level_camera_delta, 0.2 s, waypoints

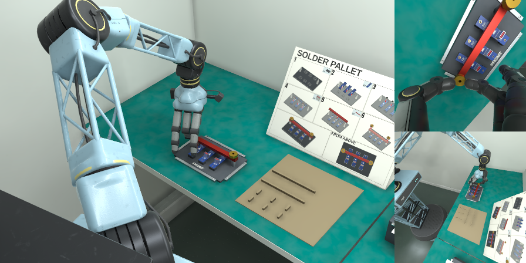R -76 968 1268, -2 100 -7, -28 -7 -96, 17, tips 0 -22 158, 30 94 176, 0 19 160, -30 95 176. Camera 1022, -4 61 79, 100 6 0

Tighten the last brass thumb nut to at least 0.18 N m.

R499501499500527500485t500504498i500501500m500493496r500500500
